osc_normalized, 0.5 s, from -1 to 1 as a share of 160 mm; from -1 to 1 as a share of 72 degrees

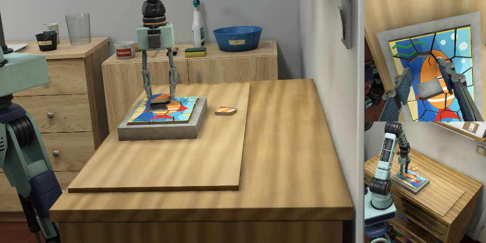R 317 375 94, 0 0 -100, 82 57 0, 52. Base. Camera 1410 -860 491, -61 74 -29, 78 62 -7

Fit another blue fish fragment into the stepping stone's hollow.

[-0.010, 0.010, -0.039, 0.000, 0.000, 0.000, 0.39, 0.000, 0.000, 0.000]
